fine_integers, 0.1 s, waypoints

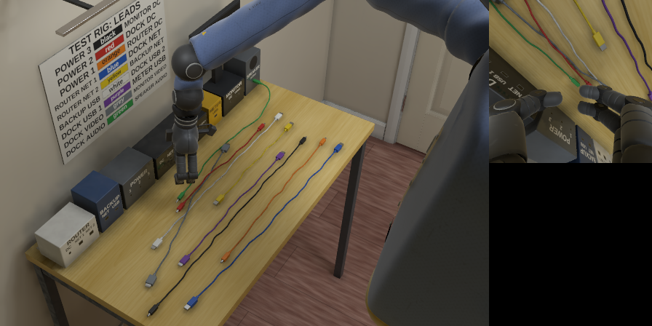R 838 -187 84, 8 10 -99, -74 68 1, 25, tips 0 -25 159, 15 23 160, -15 23 160. Base. Camera -13 810 1370, 39 -61 -69, -84 -55 0
83845,-18740,8422,-12157,27719,841,2523,0,-2459,15853,1517,2313,16022,-1517,2317,16036,0,0,0

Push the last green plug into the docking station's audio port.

84152,-18185,7765,-14081,26558,1175,2579,0,-2446,15868,1517,2282,16010,-1517,2273,16037,10,-2,4
